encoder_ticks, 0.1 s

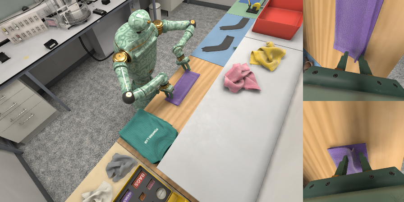R joints 85 43 -90 122 -155 101 138, 473 -156 32, 30 0 -95, -95 -3 -30, 34. L joints 92 51 -108 138 61 -96 36, 447 188 33, 56 0 -83, -83 0 -56, 32. Torso joints 247. Base. Camera 882 -753 1054, -41 39 -82, 80 59 -12
3019,2540,1023,3441,285,3194,3620,34,3090,2631,821,3618,2740,952,2460,32,247,0,0,2048

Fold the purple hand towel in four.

3018,2547,1026,3465,310,3214,3617,34,3113,2634,830,3621,2828,959,2436,32,247,0,0,2048
